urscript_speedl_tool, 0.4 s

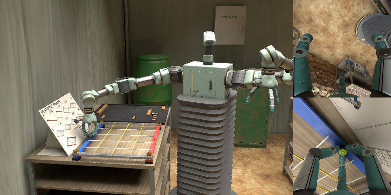R -362 701 1757, 0 100 0, -19 0 98, 16, tips 0 -14 144, 14 9 145, -14 8 145. L 561 416 1395, 0 100 0, -86 0 51, 142, tips 0 82 147, 71 -41 147, -71 -41 147. Base. Camera 743, 0 26 97, 100 2 0

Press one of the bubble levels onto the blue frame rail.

speedl(in_tool([0.002, 0.000, -0.009, 0.00, 0.00, 0.00]), a=5) # right
rq_move(252) # right
set_thumb([0.000, -0.034, 0.034]) # right
set_index([0.038, 0.023, 0.056]) # right
set_middle([-0.037, 0.023, 0.058]) # right
speedl(in_tool([-0.001, 0.001, 0.000, 0.00, 0.00, 0.00]), a=5) # left
rq_move(0) # left
set_thumb([0.000, 0.000, 0.000]) # left
set_index([0.000, 0.000, 0.000]) # left
set_middle([0.000, 0.000, 0.000]) # left
set_base([0.000, 0.000, 0.000])
